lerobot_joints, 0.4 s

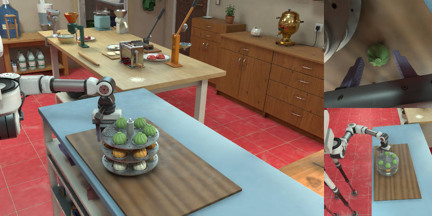R joints -76 86 91 117 93 91 86, 654 126 46, 0 -1 -100, -79 61 0, 60. Torso joints 659. Base. Camera 68 -922 706, 58 71 -40, 78 -62 4
{"j1.pos": -76.0, "j2.pos": 86.3, "j3.pos": 90.7, "j4.pos": 117.3, "j5.pos": 93.1, "j6.pos": 90.7, "j7.pos": 86.2, "grip.pos": 54, "t1.pos": 658.8, "forward.pos": 0.0, "left.pos": 0.0, "turn_left.pos": 0.0}

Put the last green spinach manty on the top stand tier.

{"j1.pos": -76.3, "j2.pos": 85.6, "j3.pos": 91.8, "j4.pos": 117.6, "j5.pos": 94.5, "j6.pos": 89.8, "j7.pos": 86.1, "grip.pos": 40, "t1.pos": 658.9, "forward.pos": 0.0, "left.pos": 0.0, "turn_left.pos": 0.0}
